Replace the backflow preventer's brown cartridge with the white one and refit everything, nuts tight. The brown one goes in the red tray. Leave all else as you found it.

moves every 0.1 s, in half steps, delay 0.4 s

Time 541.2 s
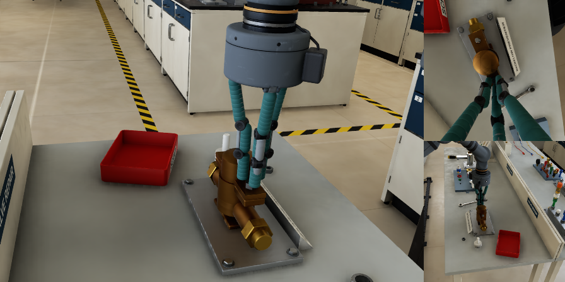C525 R520572378500600500584500555012e560465407

R500500500500604500500
R500500500500606500500
R500500500500606502500
R500502500500604502500
R500500500500604500500
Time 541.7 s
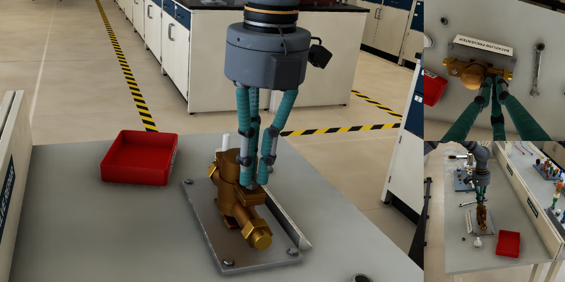C525 R520572378500600500592500461012e561465405

R500500500500606500500
R500500500500604500500
R500500500500604502500
R500500500500604502500
R500500500500606500500e510512490
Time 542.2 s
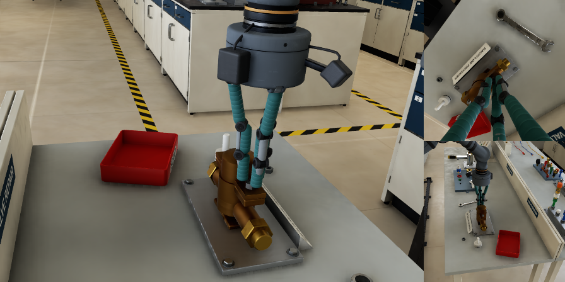C525 R520572378500600500528500404012e563466404

R500500500500606500500
R500500500500604502500
R500500500500604502500
R500500500500606500500
R500500500500604500500
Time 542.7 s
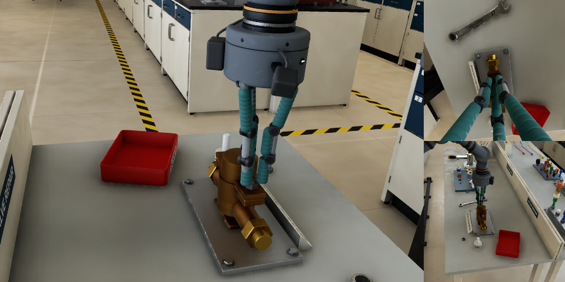C525 R520572378500600500429500430012e565467402

R500502500500604500500
R500502500500606500500
R500500500500606500500
R500500500502598500500
R500500500502560500500
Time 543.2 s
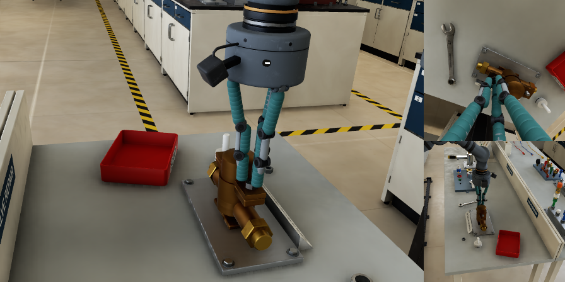C525 R520572378500600499402500519012e567469401

R500500500500522500500
hold
hold
R500508500
R500514500500492500500
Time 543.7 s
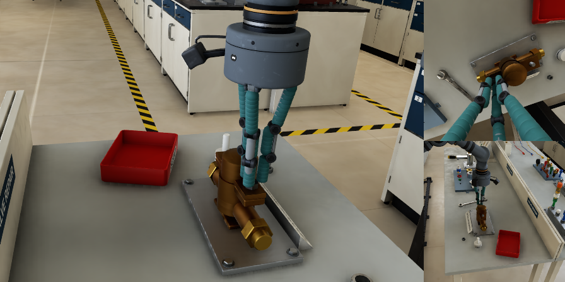C525 R520572378500600500442500581012e568471400

R500512500500452500500
R500512500502410500500
R500512500502392500500
R500512500500386498500
R500512500500386498500
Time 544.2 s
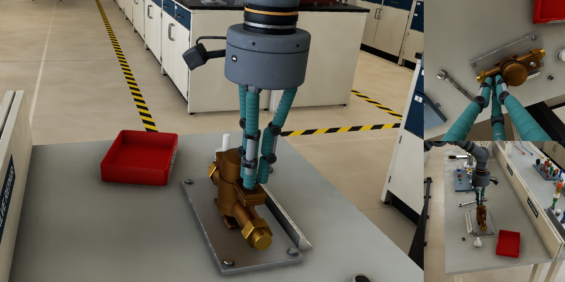C525 R520572378500600499438500579012e568471400

R500512500500386498500
R500512498502384500500
R500512498502384498500
R500512498500386498500
R500512500500386498500
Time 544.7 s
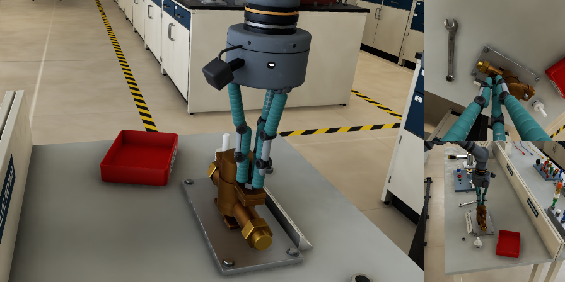C525 R520572378499600500400499491012e566469401

R500512500500386498500
R500512500500386498500
R500512500500386498500
R502512500502386500500
R502512500502386500500
